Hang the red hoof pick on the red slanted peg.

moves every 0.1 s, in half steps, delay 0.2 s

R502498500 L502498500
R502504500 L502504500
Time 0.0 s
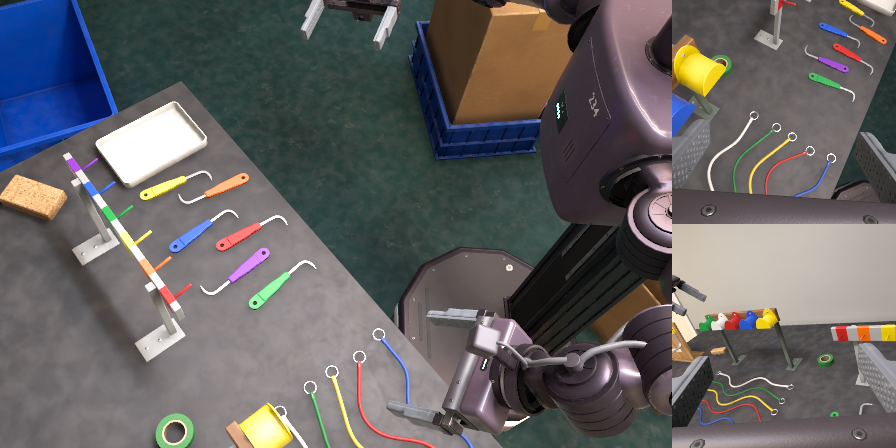C561 R510667426466509406409521535110e592703513 L533674302440573532544496590110e646650275

R504516503e500516500 L504516503e498516500
R504530503e498534500 L504530503e496534499
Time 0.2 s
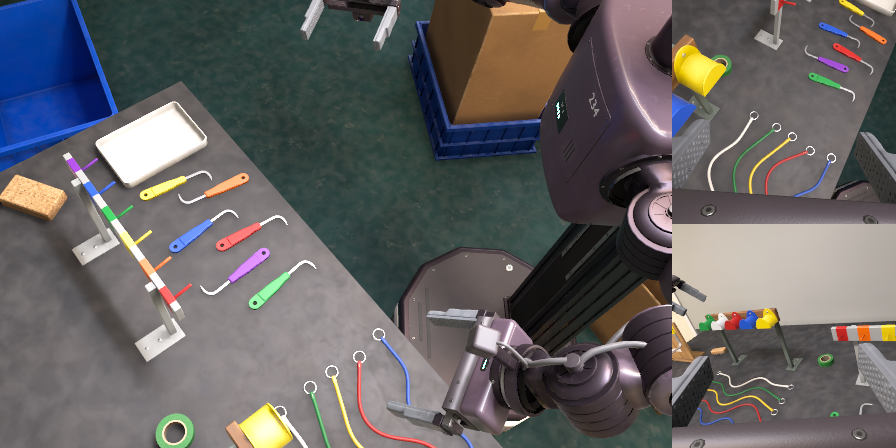C561 R510668426466509406409521535110e593703513 L533674302440573532544496590110e646650275

R502542500e498544500 L502542500e496544499
R502550500e502546498 L502550500e500544500
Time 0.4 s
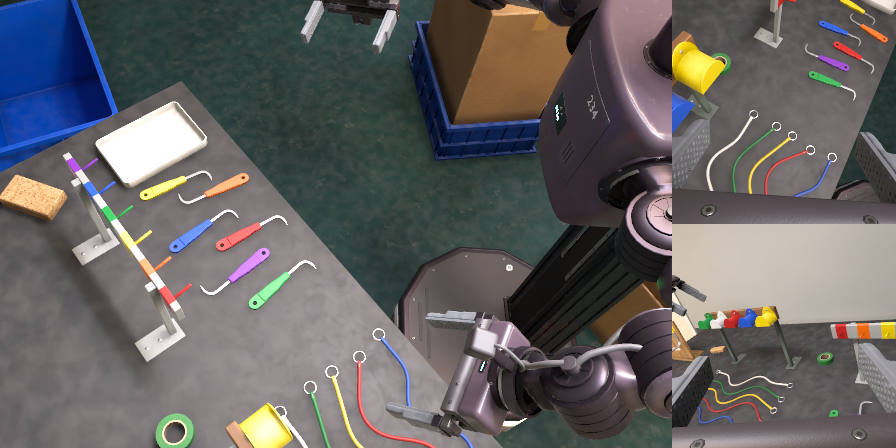C561 R510671426466509406409521535110e593707513 L533678302440573532544496590110e646653275

R502550502e504544499 L502548500e500542500
R504540501e500540500 L502540500e498540500
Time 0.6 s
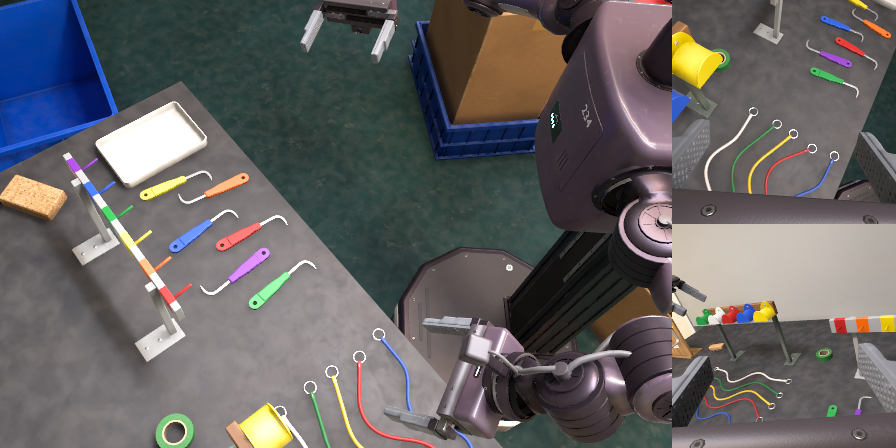C561 R510677426466509406409521535110e593712513 L533684302440573532544496590110e646658275

R504536501e498540500 L504538501e496540499
R502540502e498540500 L504538503e496540499
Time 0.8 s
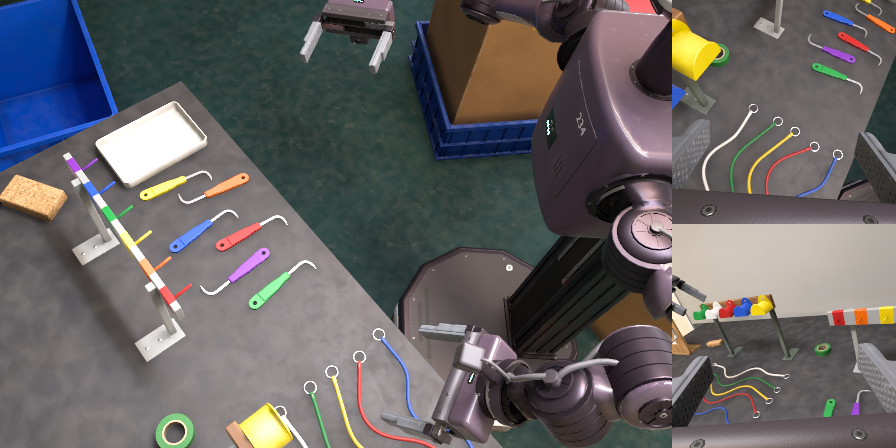C561 R510682426466509406409521535110e593717513 L533689302440573532544496590110e646663275

R502540502e498540500 L502538502e496540499
R502536500e496540499 L502536500e495540497
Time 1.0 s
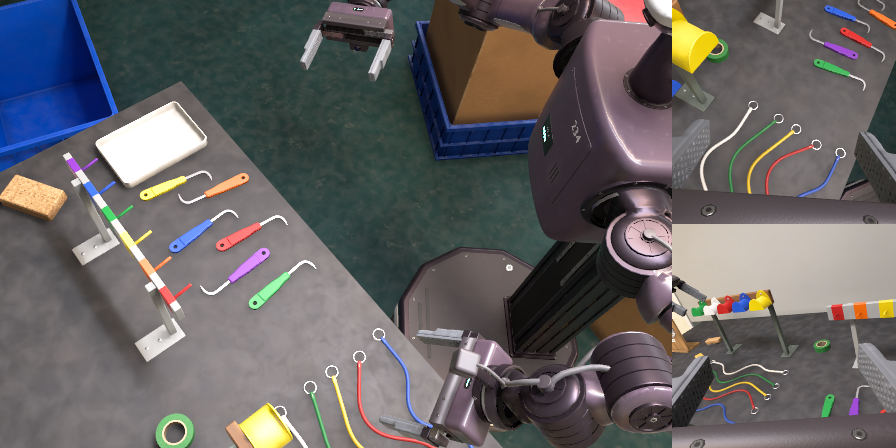C561 R510687426466509406409521535110e593721513 L533693302440573532544496590110e646667275

R502524500e492534500 L502524500e493538496
Re494518501 Le493520496
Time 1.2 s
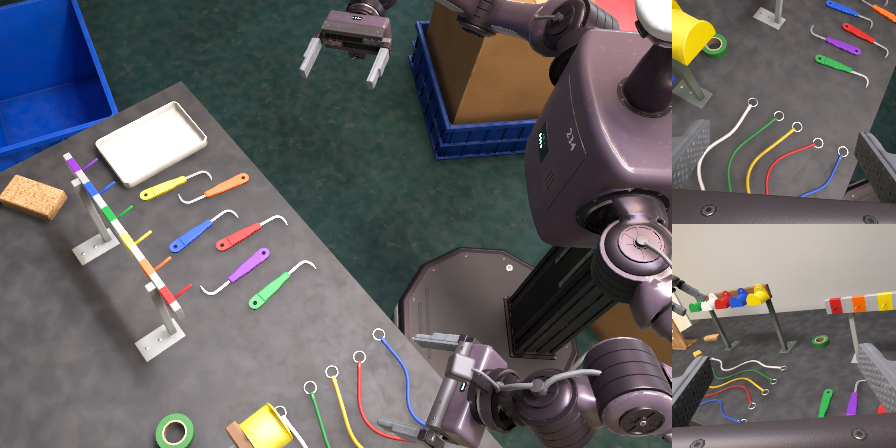C561 R510691426466509406409521535110e593726513 L533698302440573532544496590110e646672275

hold
L504500503
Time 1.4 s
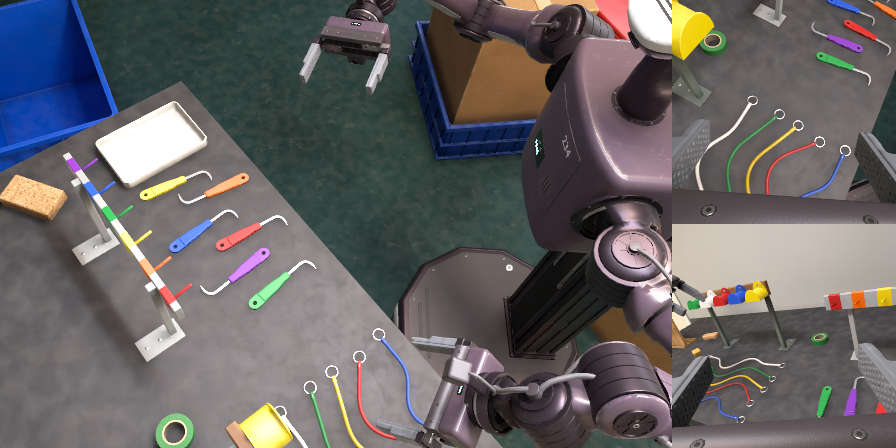C561 R510692426466509406409521535110e592728513 L533699302440573532544496590110e645675275

R504502501
hold
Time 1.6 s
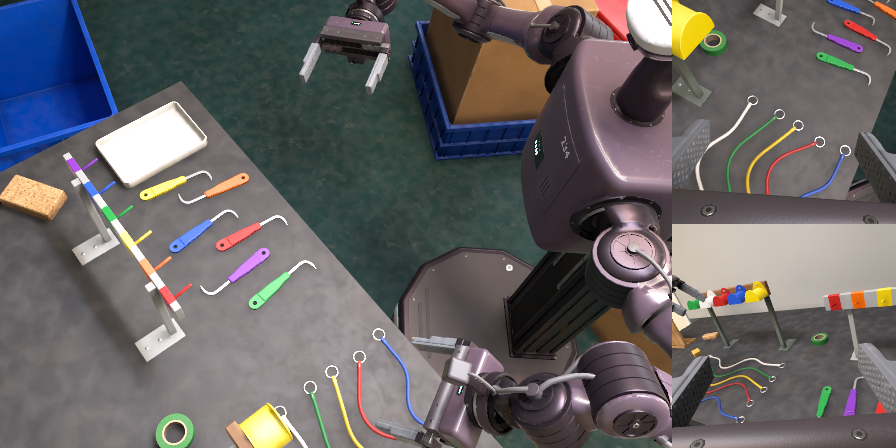C561 R510692426466509406409521535110e592728513 L533699302440573532544496590110e646675275

R500502500500500500460
R486512487504502499460
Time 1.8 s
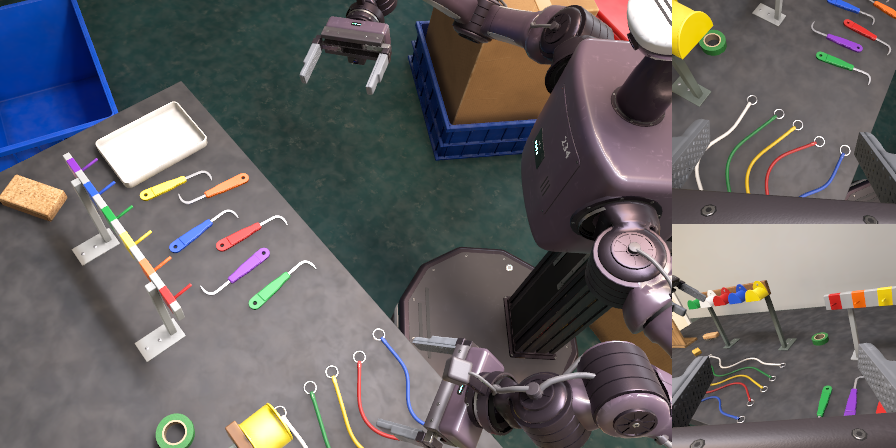C561 R510692426466509406409521535110e592728513 L533699302440573532544496590110e646675275

R469524473509504496460 L502498500
R458536465518506489500
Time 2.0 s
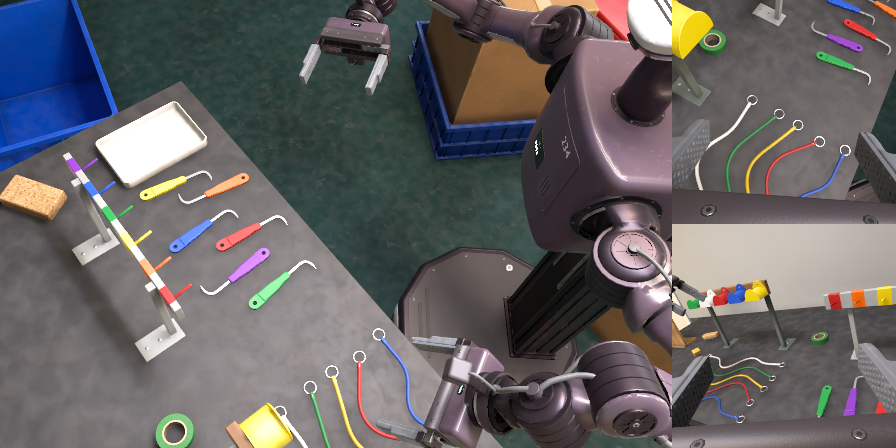C561 R509694425466511407409521536110e591728512 L533699302440573532544496590110e646675275

R453544460527508485460
R453550460532512484466
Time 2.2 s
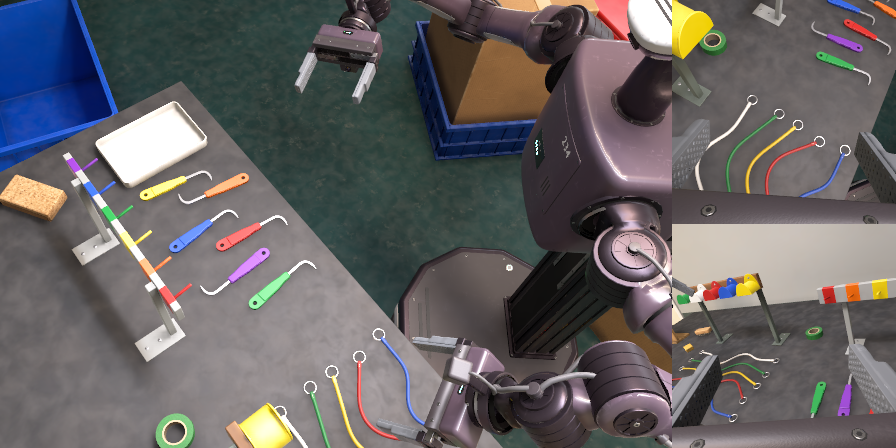C561 R504698421465518408410522539082e586726511 L533699302440573532544496590110e646674275

R453554462532514482500
R452554464532512482500
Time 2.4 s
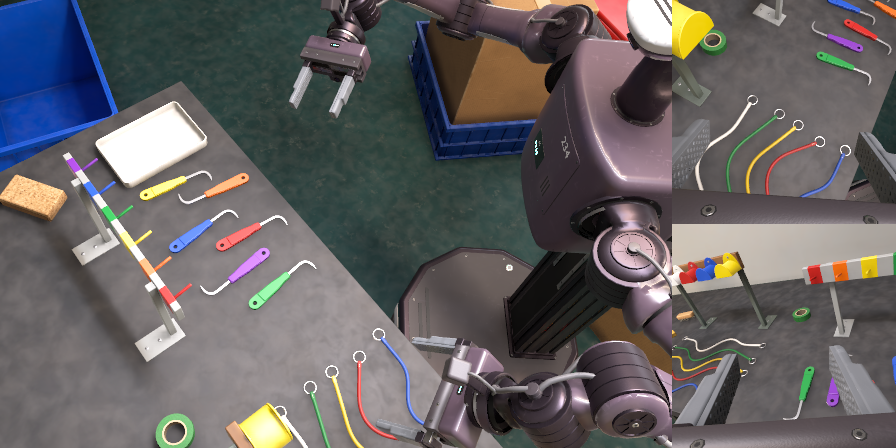C561 R498703416463531413413522545053e578722508 L533699302440573532544496590110e646674275

R454556464532512484500
R454560464532514484500
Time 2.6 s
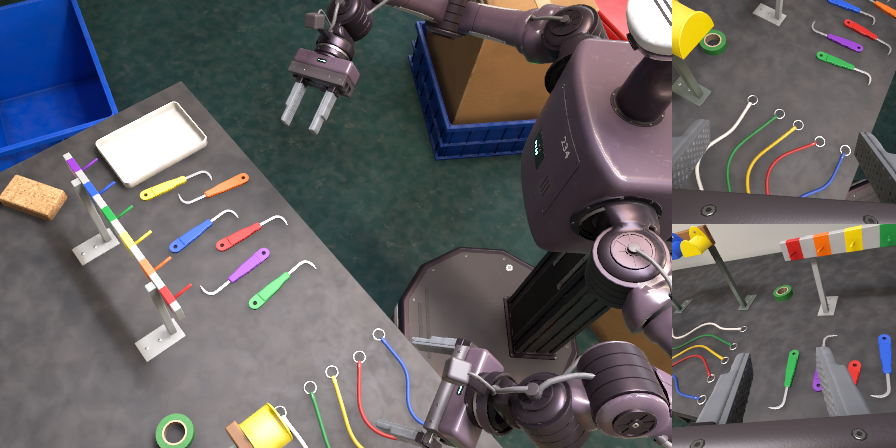C561 R493709412462544419417523551048e570718504 L533699302440573532544496590110e646675275

R456562465532514484500
R460562467532514484500e445450448
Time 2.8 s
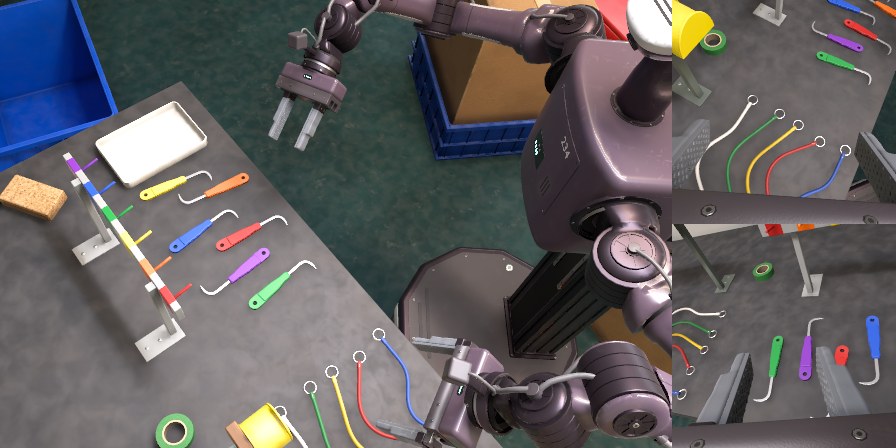C561 R487716408461556427421521558048e564715498 L533699302440573532544496590110e646675275

R461562472531516486500e451444449
R462562474531516486500e454438444
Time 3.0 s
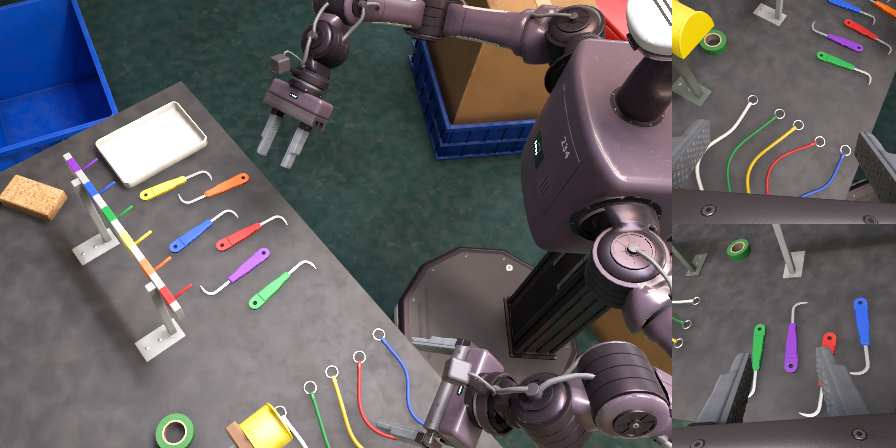C561 R482724403462567436426519564048e557709492 L533699302440573532544496590110e646675275

R466566475531516486500e456442432
R465566479531516486500e461456417
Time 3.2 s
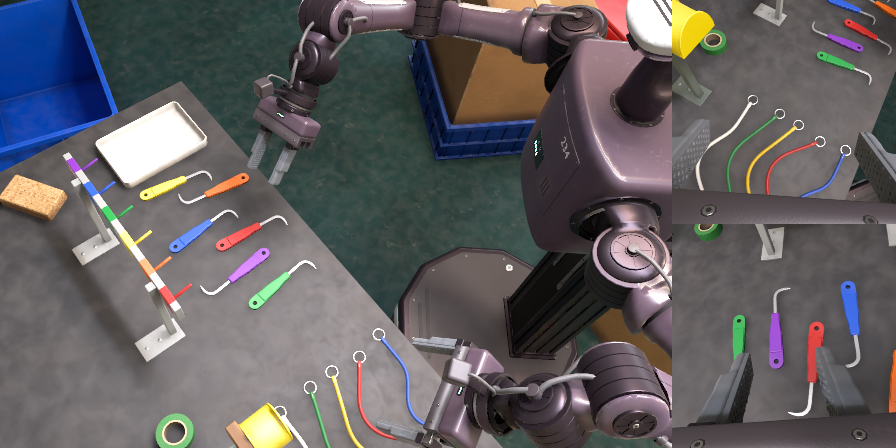C561 R478731400462576447430515570048e552703486 L533699302440573532544496590110e646675275

R469564482531516486500e468466406
R474562485529514489500
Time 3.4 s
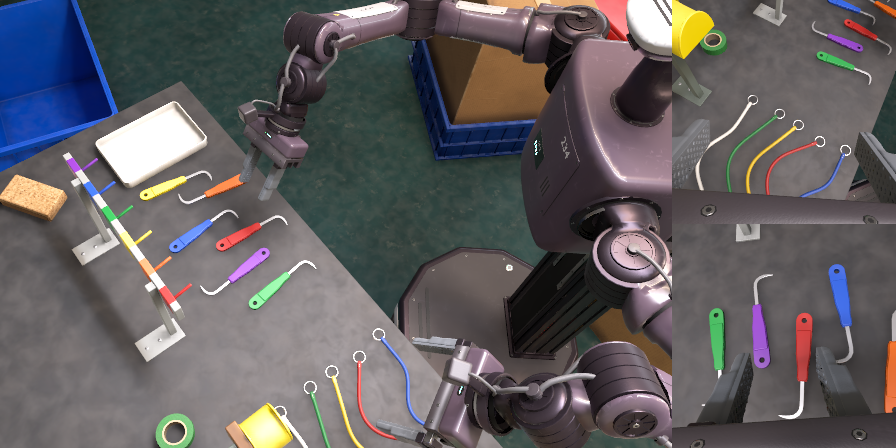C561 R473738398464584459435509576048e548698477 L533699302440573532544496590110e646674275

R480558486522512492500
R484552487511508494500
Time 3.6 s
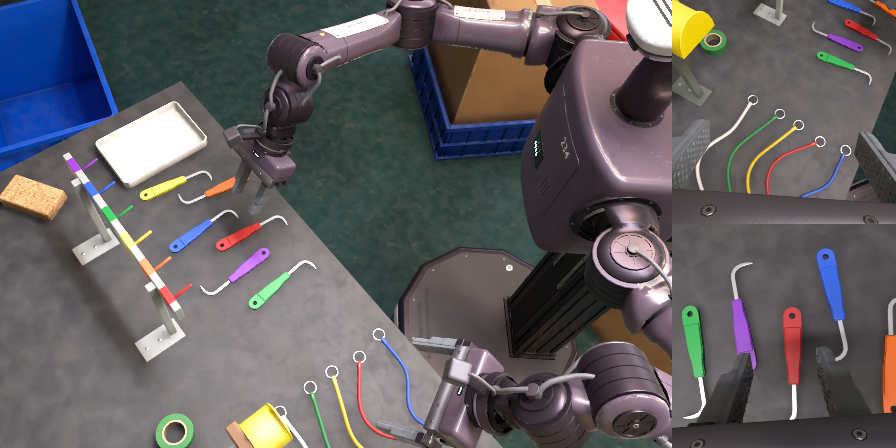C561 R470745396466589471440503580048e545695467 L533699302440573532544496590110e646675275

R488544489504502499500
R495528495
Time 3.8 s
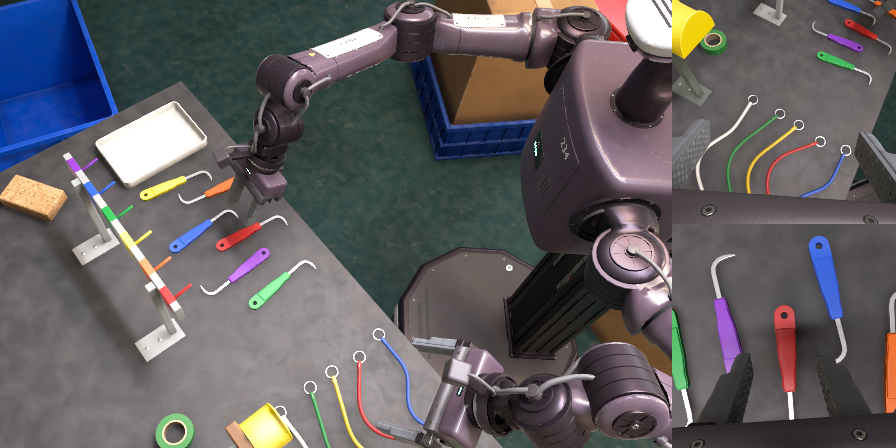C561 R468751394467592476443501582048e545694460 L533699302440573532544496590110e646675275

hold
hold
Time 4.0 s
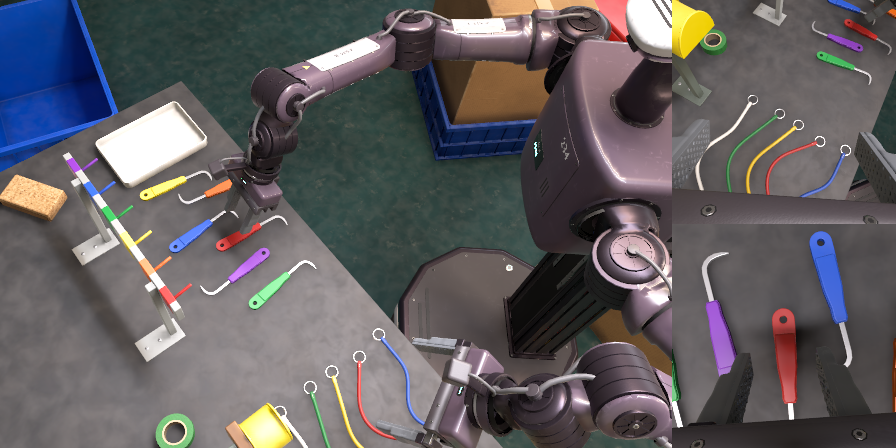C561 R467755393467592477443500582048e545695458 L533699302440573532544496590110e646675275

hold
hold
hold
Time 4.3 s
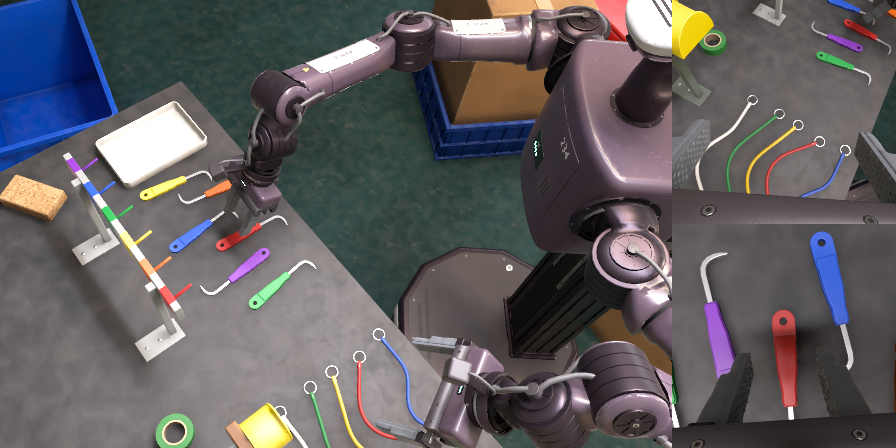C561 R467755393467592477443500582048e545695458 L533699302440573532544496590110e646675275

hold
R504498503
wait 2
R504516503500500500486
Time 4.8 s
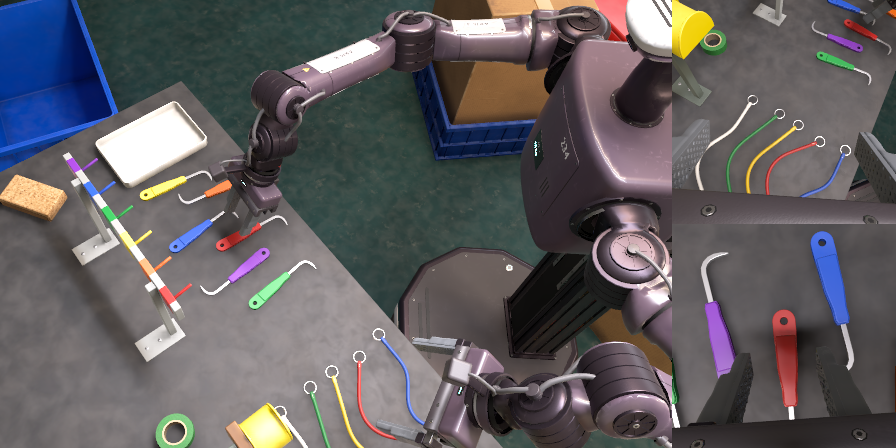C561 R467755393467592477443500582048e545696458 L533699302440573532544496590110e646675275

R502536502
R502544502
R502540502
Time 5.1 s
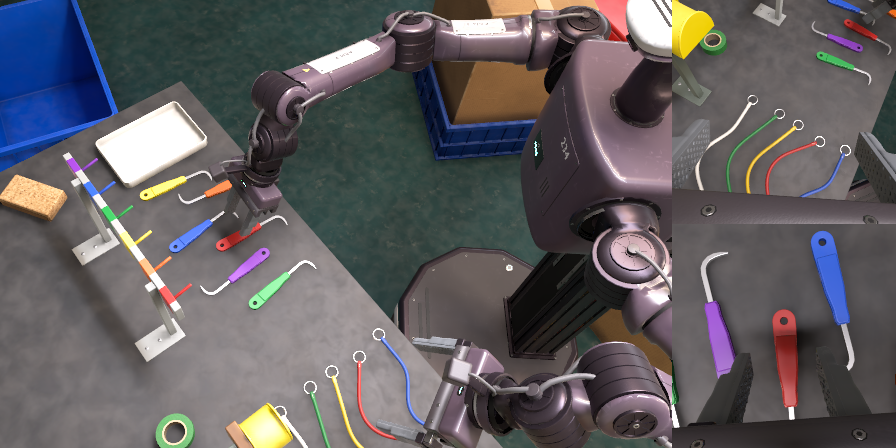C561 R467758393467592477442500582048e545697458 L533699302440573532544496590110e646675275

R502534502
R502528502
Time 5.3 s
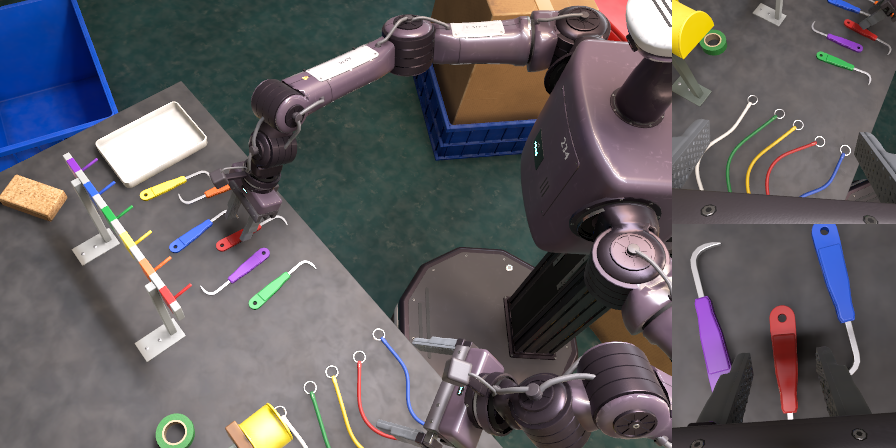C561 R467763393467592477443500582041e545700458 L533699302440573532544496590110e646675275

R504522501
R504516501
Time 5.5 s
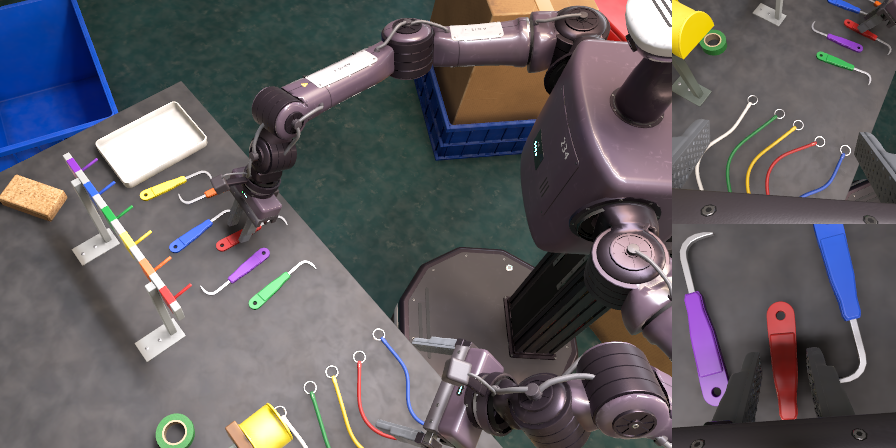C561 R467767393467592477443500582034e545701458 L533699302440573532544496590110e646675275

R502508502
hold
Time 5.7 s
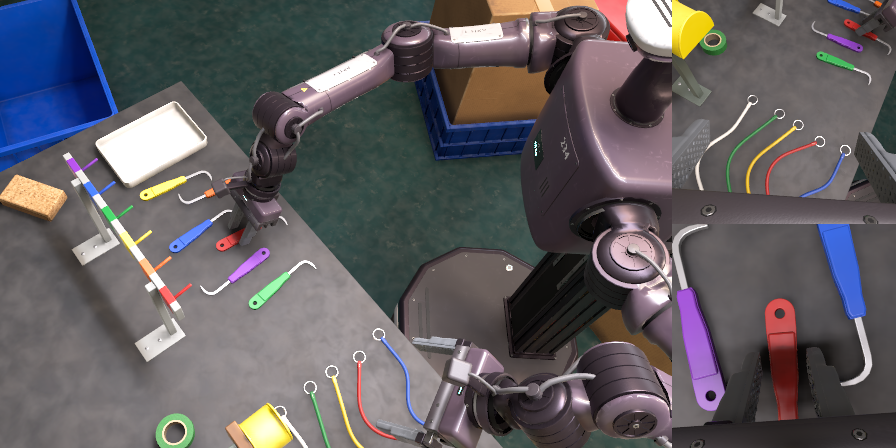C561 R467769393467592477443500582034e546702458 L533699302440573532544496590110e646675275

hold
R504498501500500500466
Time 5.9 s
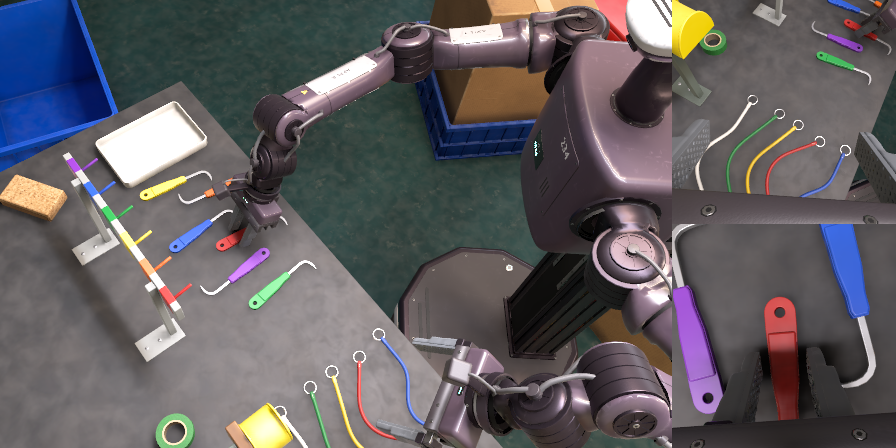C561 R467770393467592477443500582034e546702458 L533699302440573532544496590110e646675275

hold
hold
hold
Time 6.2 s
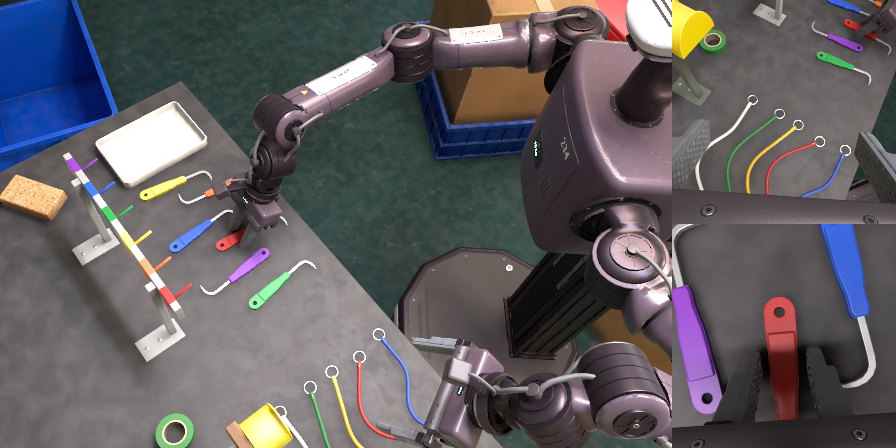C561 R467770393467592477443500582034e546702458 L533699302440573532544496590110e646675275

hold
hold
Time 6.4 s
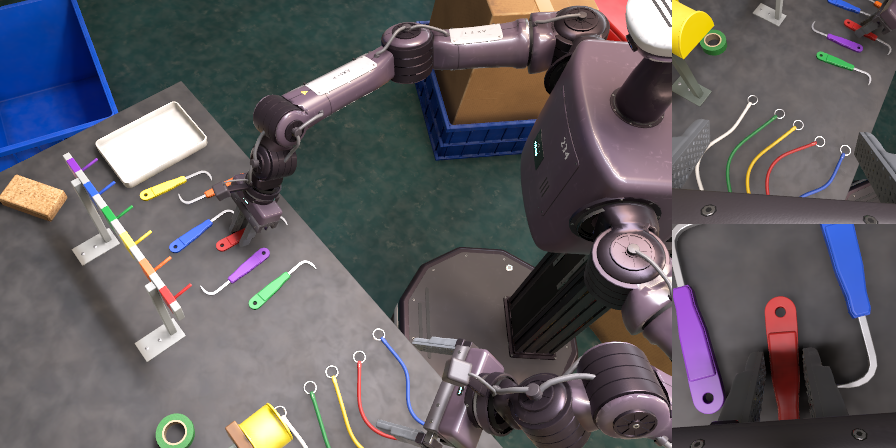C561 R467770393467592477443500582021e546702458 L533699302440573532544496590110e646675275

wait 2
R502476500
R500454498500500502500
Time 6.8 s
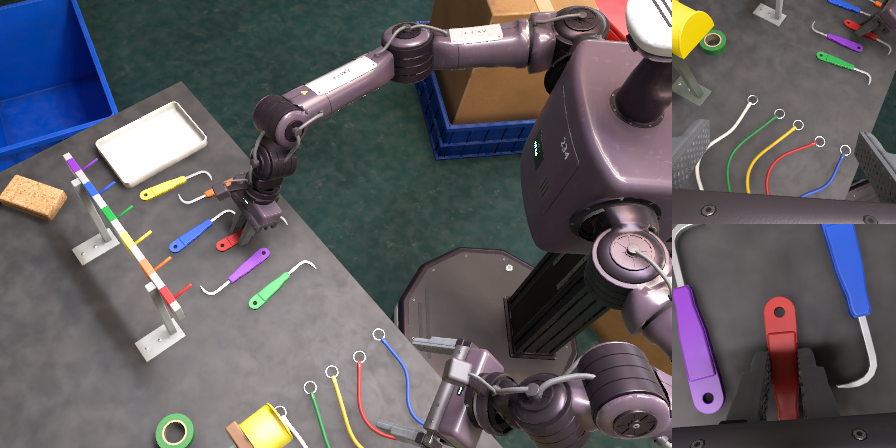C561 R467770393467592477443500582021e546702458 L533699302440573532544496590110e646675275

R500444492495500507500
R499444485489500512500
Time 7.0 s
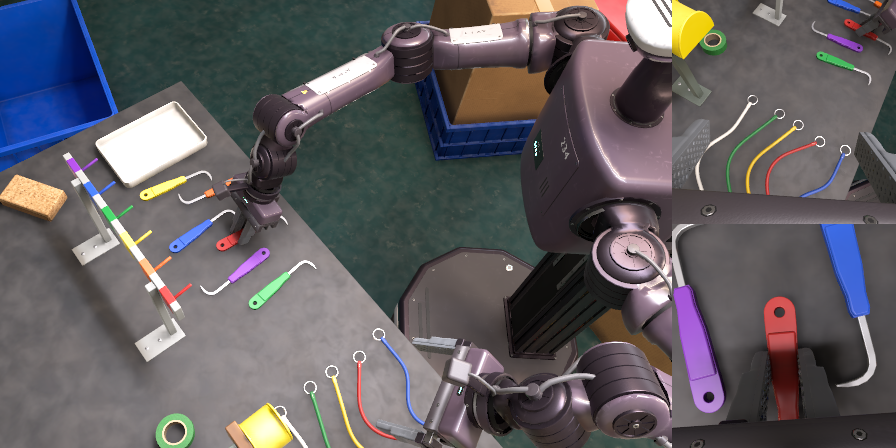C561 R467767393467592477443500582021e545700458 L533699302440573532544496590110e646675275

R496448481484498521500
R494452478478498526500
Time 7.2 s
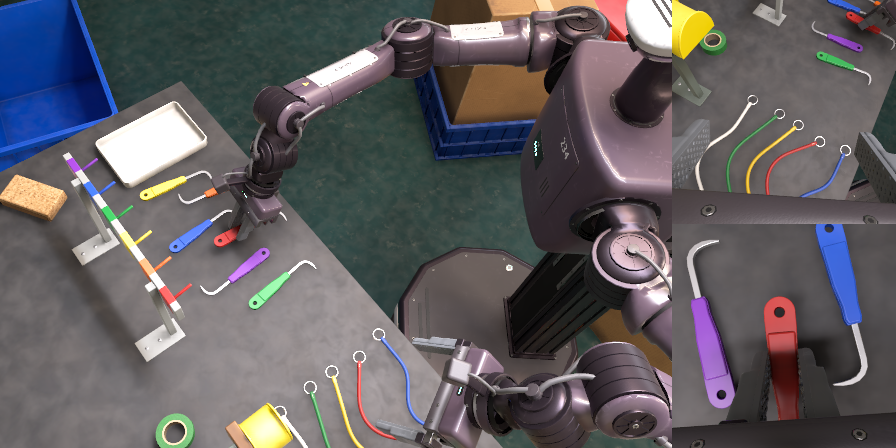C561 R466761391464590475443500582021e545700461 L533699302440573533544496590110e646675275

R493458476476498528500
R491456472476498530500
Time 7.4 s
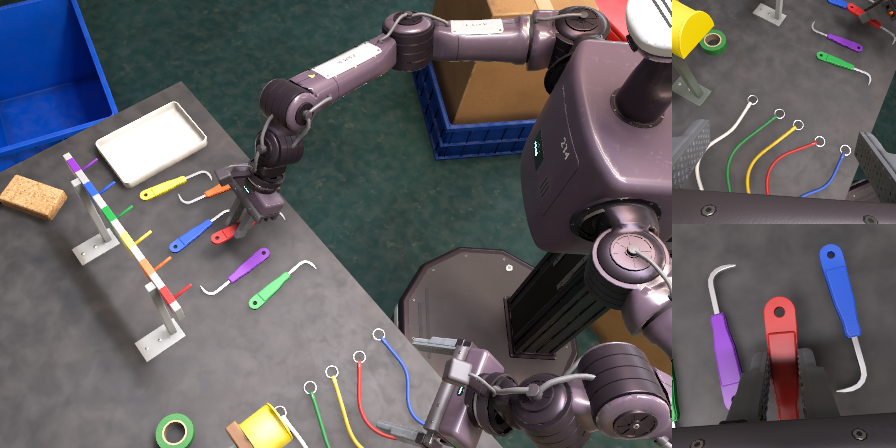C561 R466755389456584468442500581021e546702468 L533699302440573532544496590110e646675275

R494458470475496532500
R494458470477498532500
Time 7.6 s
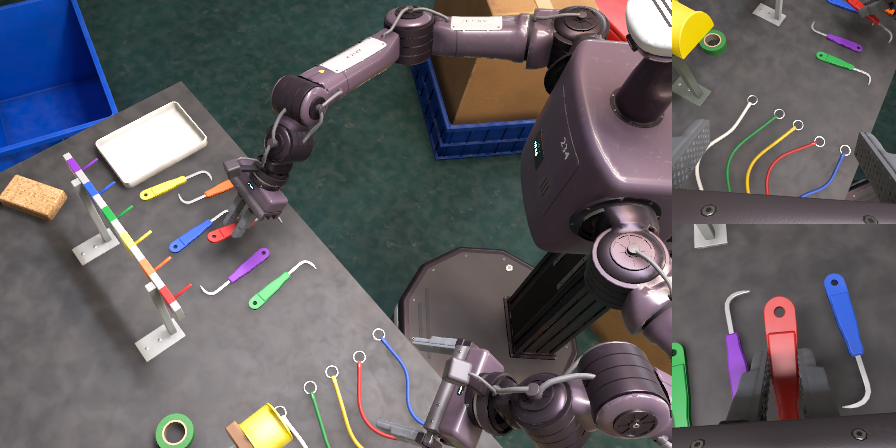C561 R464751386448576461441502581021e548704473 L533699302440573532544496590110e646675275

R494462470478498530500
R492464470476498530500
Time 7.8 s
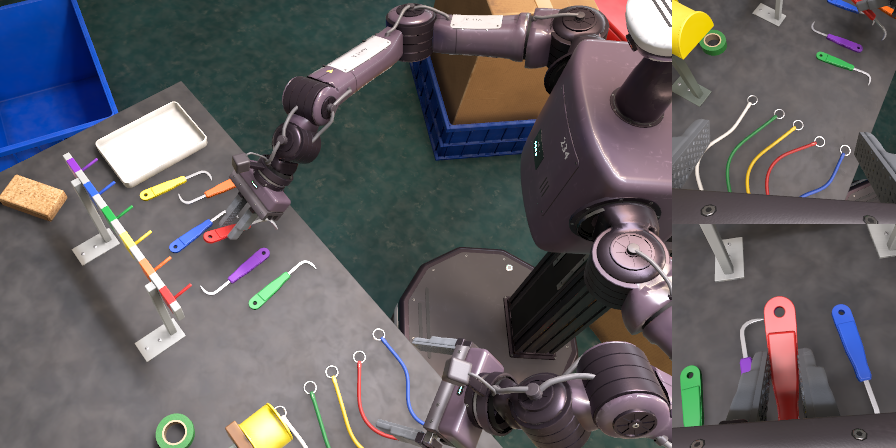C561 R463746382440565454440501580021e550707477 L533699302440573533544496590110e646675275

R490466469475498532500
R492466468475498532500
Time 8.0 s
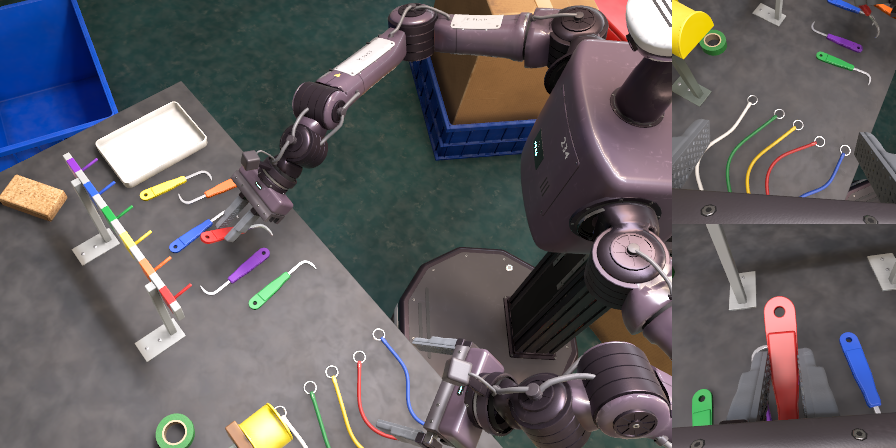C561 R462742379433554449440501580021e551710479 L533699302440573532544496590110e646675275

R492468470476498530500
R491470472476498530500
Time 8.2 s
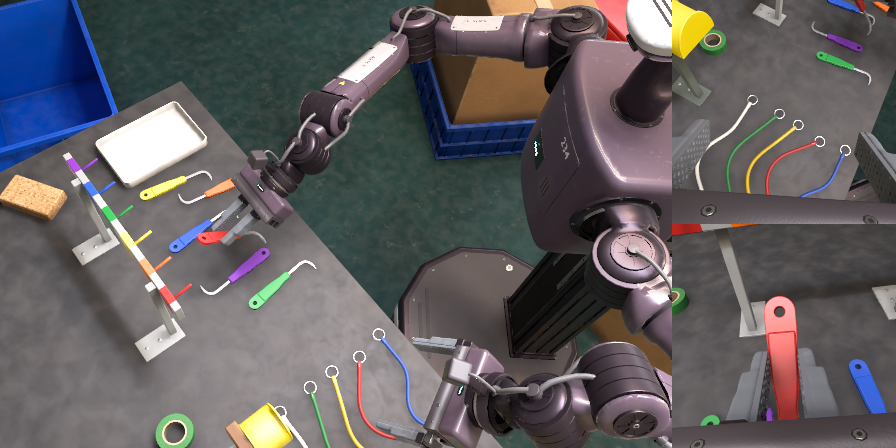C561 R461738375428541444439502579021e553713479 L533699302440573532544496590110e646675275

R491472472477498532500
R491474472477498532500
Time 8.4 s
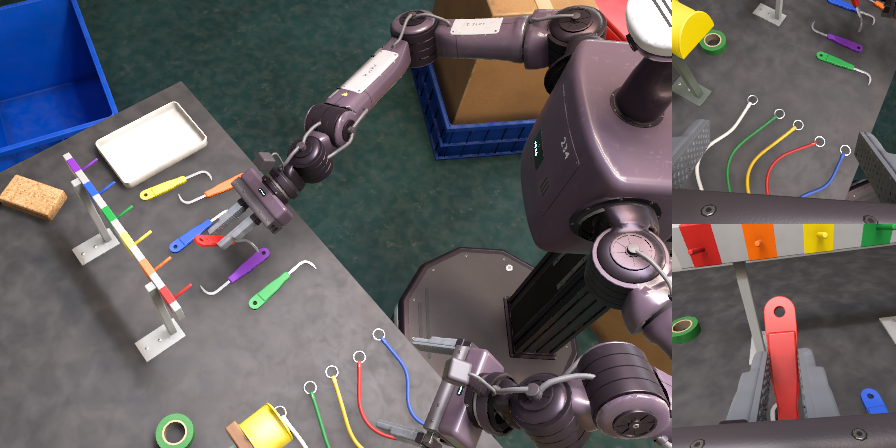C561 R460735372425527440438502578021e553716478 L533699302440573532544496590110e646675275

R491476474475500532500
R491480476476500530500
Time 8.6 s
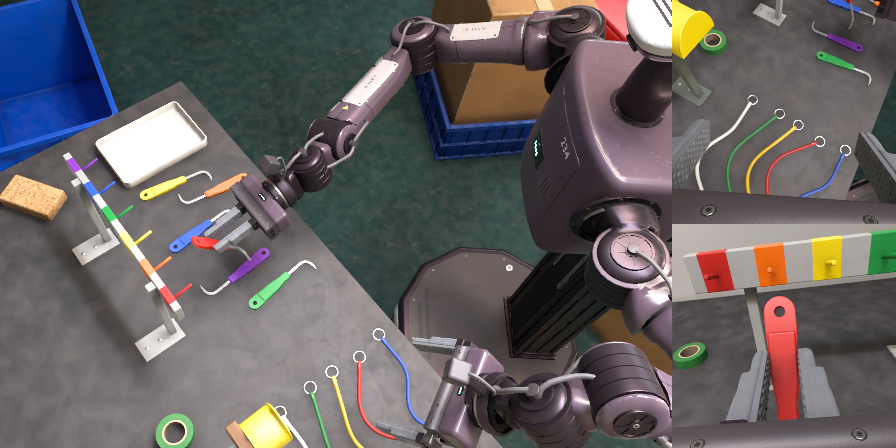C561 R459732368423513438437501578021e554719475 L533699302440573532544496590110e646675275

R490484480481500523500
R491488482489500516500
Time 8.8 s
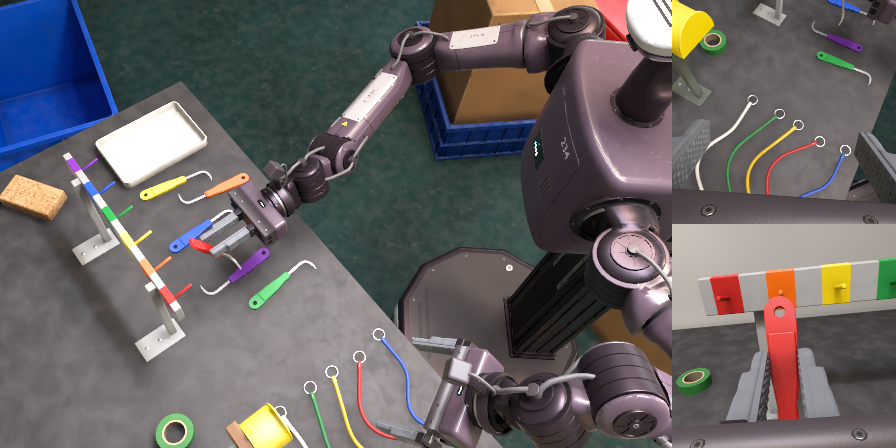C561 R457730365422498437437501578021e554723470 L533699302440573532544496590110e646675275

R498494491494500509500
R500496498
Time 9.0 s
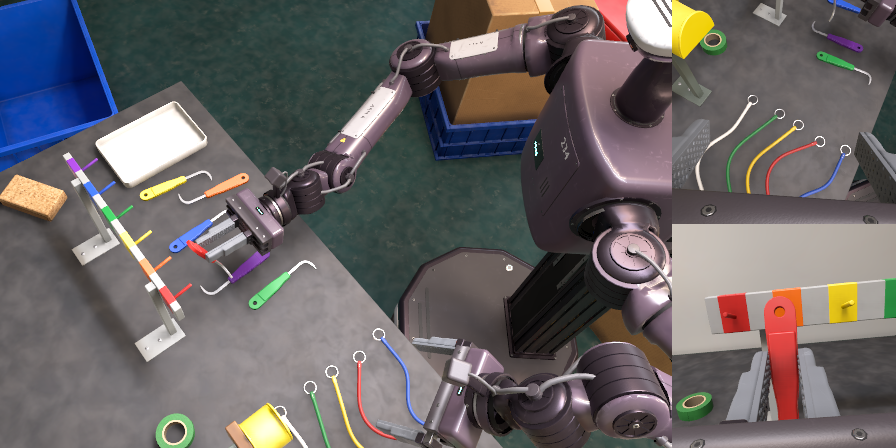C561 R456729363423488437437501578021e554724466 L533699302440573532544496590110e646675275

hold
hold
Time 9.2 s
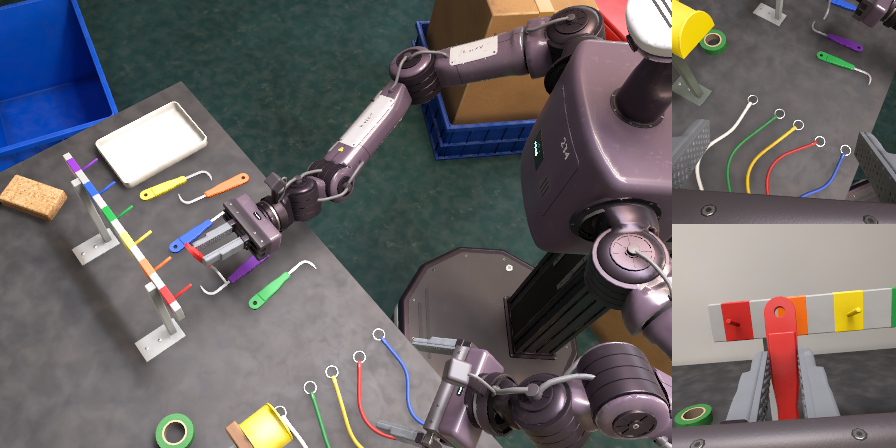C561 R456729362423485438437500578021e554725464 L533699302440573532544496590110e646675275

hold
hold
